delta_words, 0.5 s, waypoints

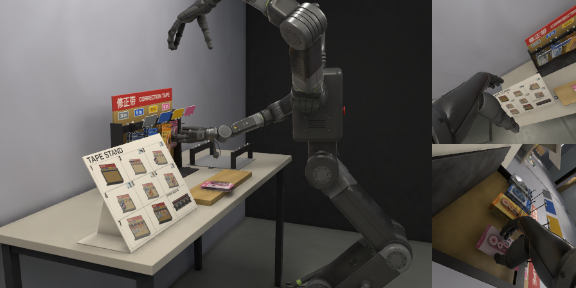R -188 376 2100, -91 -3 42, -42 -2 -91, 40, tips 15 16 124, 24 73 125, 7 70 125, -10 42 57, -22 41 51. L -74 -25 1453, 0 100 0, 97 0 -26, 96, tips 15 12 123, 21 -106 124, 4 -106 125, -13 -107 122, -28 -104 102. Base. Camera 542, 0 19 98, 100 1 0

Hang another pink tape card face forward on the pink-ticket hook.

R right 13 up 5 near 6 tipnear 2 tipright 5 open 7t500499500i500505500m500508500r500497508l501498508 L right 0 B500500500
